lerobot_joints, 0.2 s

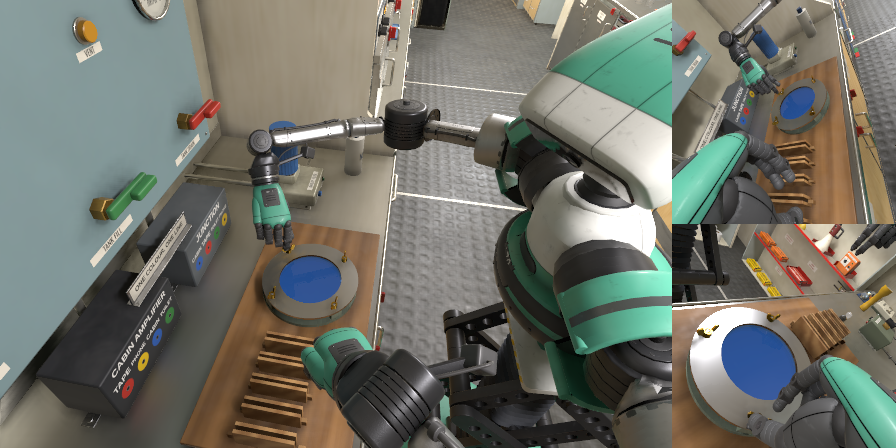R joints 89 30 -83 58 121 -88 -88, 552 -123 80, -1 1 -100, -42 91 1, 5, tips 39 32 123, 20 61 126, 6 43 74, -10 40 66, -21 39 59. L joints 83 93 -58 127 119 -71 -28, 364 254 220, 0 0 -100, -46 89 0, 25, tips 15 -27 124, 23 -67 126, 6 -68 125, -10 -40 66, -22 -39 59. Torso joints 257. Base. Camera 366 493 722, 8 -73 -68, -99 -14 4
{"right_j1.pos": 88.8, "right_j2.pos": 29.9, "right_j3.pos": -83.5, "right_j4.pos": 58.2, "right_j5.pos": 120.6, "right_j6.pos": -87.6, "right_j7.pos": -88.2, "right_grip.pos": 5, "right_thumb_x.pos": 39.2, "right_thumb_y.pos": 32.1, "right_thumb_z.pos": 123.1, "right_index_x.pos": 20.4, "right_index_y.pos": 61.5, "right_index_z.pos": 125.9, "right_middle_x.pos": 6.0, "right_middle_y.pos": 43.2, "right_middle_z.pos": 73.9, "right_ring_x.pos": -9.6, "right_ring_y.pos": 40.4, "right_ring_z.pos": 65.7, "right_little_x.pos": -21.0, "right_little_y.pos": 39.3, "right_little_z.pos": 59.4, "left_j1.pos": 83.1, "left_j2.pos": 93.0, "left_j3.pos": -58.4, "left_j4.pos": 126.9, "left_j5.pos": 118.6, "left_j6.pos": -71.1, "left_j7.pos": -27.5, "left_grip.pos": 26, "left_thumb_x.pos": 15.1, "left_thumb_y.pos": -26.9, "left_thumb_z.pos": 123.9, "left_index_x.pos": 23.2, "left_index_y.pos": -66.8, "left_index_z.pos": 125.5, "left_middle_x.pos": 6.2, "left_middle_y.pos": -67.7, "left_middle_z.pos": 125.5, "left_ring_x.pos": -10.0, "left_ring_y.pos": -39.9, "left_ring_z.pos": 65.7, "left_little_x.pos": -21.6, "left_little_y.pos": -39.0, "left_little_z.pos": 59.3, "t1.pos": 257.2, "forward.pos": 0.0, "left.pos": 0.0, "turn_left.pos": 0.0}

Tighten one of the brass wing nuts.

{"right_j1.pos": 88.8, "right_j2.pos": 29.8, "right_j3.pos": -83.5, "right_j4.pos": 58.3, "right_j5.pos": 120.5, "right_j6.pos": -87.5, "right_j7.pos": -88.1, "right_grip.pos": 5, "right_thumb_x.pos": 39.7, "right_thumb_y.pos": 31.9, "right_thumb_z.pos": 123.2, "right_index_x.pos": 19.9, "right_index_y.pos": 61.5, "right_index_z.pos": 126.2, "right_middle_x.pos": 5.7, "right_middle_y.pos": 43.5, "right_middle_z.pos": 73.8, "right_ring_x.pos": -9.7, "right_ring_y.pos": 40.4, "right_ring_z.pos": 65.6, "right_little_x.pos": -20.7, "right_little_y.pos": 39.3, "right_little_z.pos": 59.4, "left_j1.pos": 83.1, "left_j2.pos": 93.0, "left_j3.pos": -58.4, "left_j4.pos": 126.9, "left_j5.pos": 118.5, "left_j6.pos": -71.1, "left_j7.pos": -27.5, "left_grip.pos": 26, "left_thumb_x.pos": 15.2, "left_thumb_y.pos": -26.8, "left_thumb_z.pos": 123.9, "left_index_x.pos": 23.6, "left_index_y.pos": -67.0, "left_index_z.pos": 125.3, "left_middle_x.pos": 6.2, "left_middle_y.pos": -67.8, "left_middle_z.pos": 125.3, "left_ring_x.pos": -10.1, "left_ring_y.pos": -40.8, "left_ring_z.pos": 65.1, "left_little_x.pos": -21.3, "left_little_y.pos": -39.0, "left_little_z.pos": 59.4, "t1.pos": 257.2, "forward.pos": 0.2, "left.pos": 0.1, "turn_left.pos": 0.0}
